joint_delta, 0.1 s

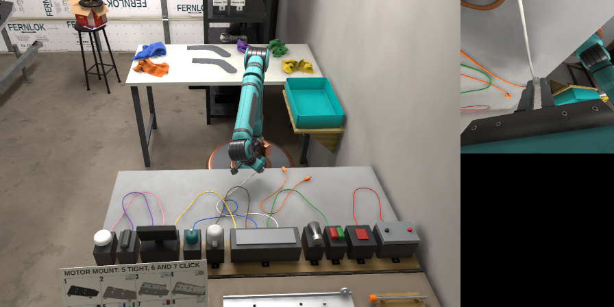R joints 4 1 109 22 99 -143, 555 43 65, -43 40 -81, -69 -73 0, 13. Camera 1807 1 1209, -76 -6 -65, -9 100 1

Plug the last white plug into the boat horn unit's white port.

R496498476578450658487
